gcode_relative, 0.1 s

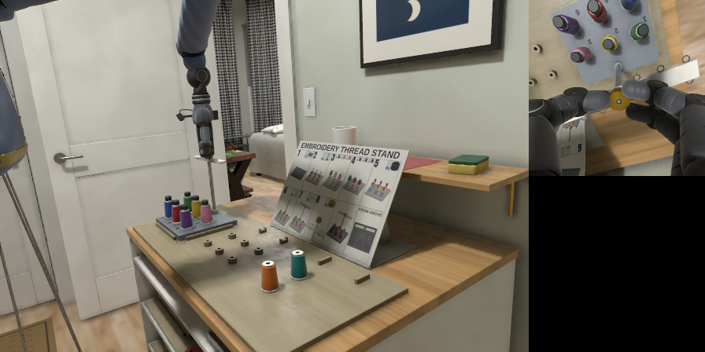R 680 103 236, -1 0 -100, 27 96 0, 16, tips 0 -20 157, 15 15 159, -15 22 160. Camera 344 -1099 422, 40 89 -21, 90 -42 -8

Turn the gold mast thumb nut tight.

G91 G1 X0.0 Y0.0 Z0.0 A0.1 B-0.1 C-4.2 S0.0
